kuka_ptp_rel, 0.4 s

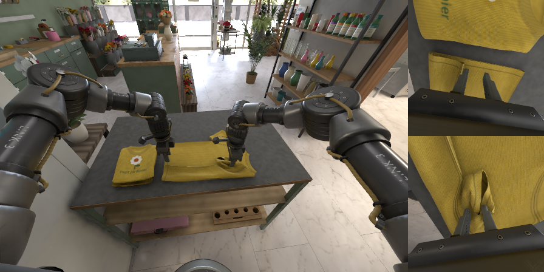R joints 95 4 -119 74 -63 12 -117, 581 -83 825, 0 0 -100, 99 15 0, 26. L joints 102 22 -127 89 -58 11 75, 569 228 843, 0 -1 -100, 99 15 0, 33. Torso joints 702. Base. Camera 133 8 1403, 73 7 -68, 10 -100 0

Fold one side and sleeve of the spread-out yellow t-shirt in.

R: PTP_REL {A1 -0.04, A2 -0.05, A3 -0.05, A4 -0.14, A5 0.01, A6 0.07, A7 -0.08}
R: GRIP(17.6)
